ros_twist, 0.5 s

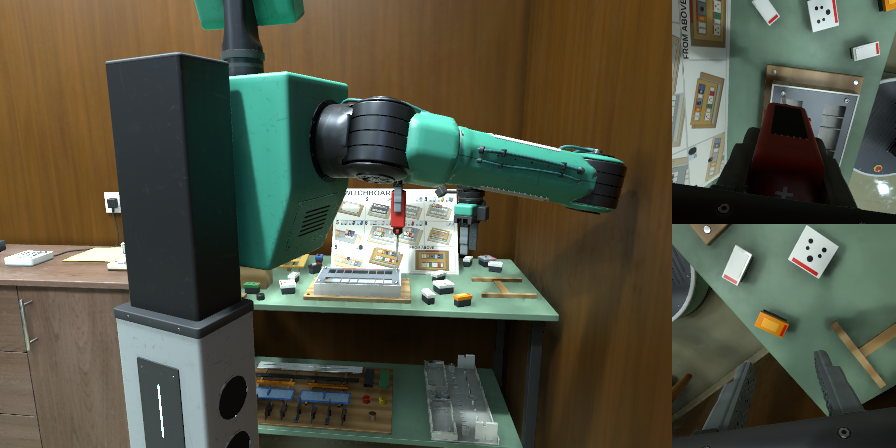R 588 -295 157, -1 0 -100, 99 -14 -1, 52. L 654 -74 244, 0 0 -100, -96 -29 0, 42. Base. Camera -608 -531 459, 87 46 -20, 46 -89 -2

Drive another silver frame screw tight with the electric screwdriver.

right_twist: {linear: {x: 0.001, y: 0.000, z: 0.000}, angular: {x: 0.00, y: 0.00, z: 0.00}}
right_gripper: {position: 0.052}
left_twist: {linear: {x: 0.002, y: 0.001, z: -0.016}, angular: {x: 0.00, y: 0.00, z: 0.00}}
left_gripper: {position: 0.025}
cmd_vel: {linear: {x: 0.000, y: 0.000}, angular: {z: 0.000}}
